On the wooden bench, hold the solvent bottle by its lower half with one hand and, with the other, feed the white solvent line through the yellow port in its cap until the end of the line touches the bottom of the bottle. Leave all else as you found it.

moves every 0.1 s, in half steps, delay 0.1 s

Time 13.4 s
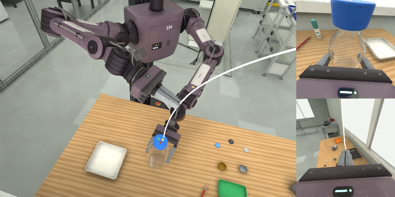C548 R527595331581526447445500416002e415581421 L518684330456542421413500549084e590629445

R500506504
R498508505
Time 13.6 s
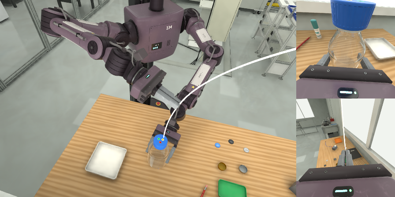C548 R527596331581526447445500416002e415582421 L518684330456542421413500549084e589629445

R498508505
R499508507
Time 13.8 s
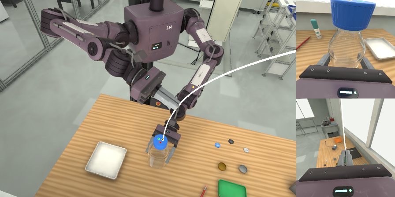C548 R526597331581526447445500416002e414582421 L518684330456542421413500549084e590629445

R501508506
R500508504
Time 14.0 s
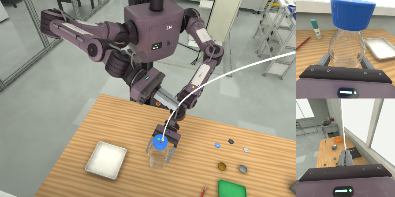C548 R526598331581526447445500416002e414583421 L518684330456542421413500549084e590629445

R500508504
R500504504
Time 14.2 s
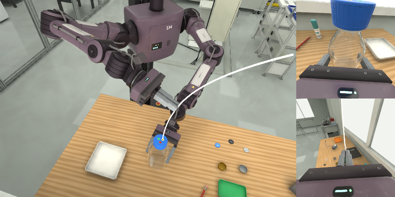C548 R526599331581526447445500416002e414584420 L518684330456542421413500549084e590629445

hold
R502498504
